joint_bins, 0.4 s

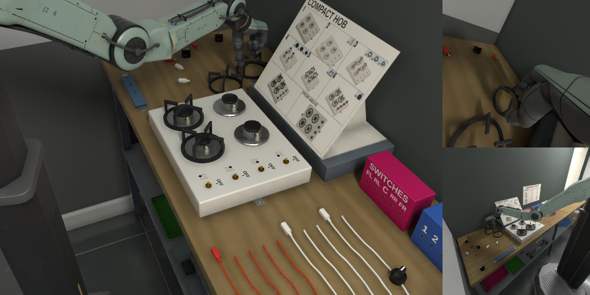R joints 52 43 51 7 -52 -11, 597 -591 885, 6 -6 -100, 73 -68 9, 31, tips 20 21 148, 19 91 150, 8 52 89, -13 48 80. Torso joints 677. Base. Camera -621 -313 1559, 76 -12 -64, -15 -99 1

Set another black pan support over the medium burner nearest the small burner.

128 130 113 129 141 126 40 128 131 128 128 124 128 128 128 128 128 128 128 128 128 128 128
